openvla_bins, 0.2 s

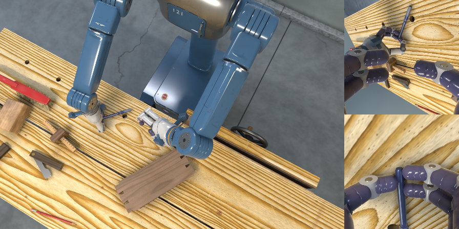R -277 17 1077, 0 27 96, -30 -92 26, 4, tips 0 -12 128, 12 9 130, -12 9 130. L -81 35 875, -59 -16 79, 43 76 48, 27, tips 0 23 130, 12 -22 131, -12 -22 131. Camera 1040, 0 -27 -96

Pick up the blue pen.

128 128 128 128 128 128 0 128 128 128 128 127 128 128 128 128 128 128 128 128 128 128 54 128 128 128 128 128 128 128 128 128
